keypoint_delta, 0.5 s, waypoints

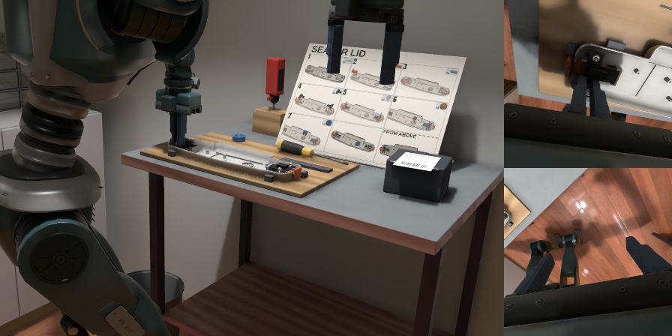R 167 96 828, 0 100 0, 51 0 -86, 110. L -170 339 1302, 0 100 0, 82 0 -57, 7. Base. Camera 384, 1 30 95, 100 -4 0

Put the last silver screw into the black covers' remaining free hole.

R500500500 L499500500514500492489501509 B500500500
